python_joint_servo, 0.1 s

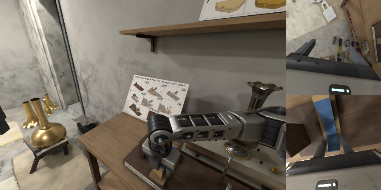R joints 84 37 -92 117 -107 94 128, 395 -137 61, 14 -15 -98, -74 -67 -1, 47. L joints 148 58 -124 103 -59 101 -141, 380 300 309, 0 0 -100, 0 -100 0, 110. Torso joints 397. Base. Camera 131 -17 467, 90 -17 -39, -19 -98 0
right.servo_j([1.459, 0.651, -1.609, 2.050, -1.866, 1.639, 2.234])
right.gripper.move(0.047)
left.servo_j([2.579, 1.006, -2.157, 1.795, -1.027, 1.762, -2.453])
left.gripper.move(0.110)
torso.move(0.397)
base.move(0.000, 0.000, 0.000)

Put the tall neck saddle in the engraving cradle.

right.servo_j([1.476, 0.652, -1.593, 2.059, -1.843, 1.657, 2.237])
left.servo_j([2.579, 1.007, -2.158, 1.796, -1.027, 1.762, -2.453])
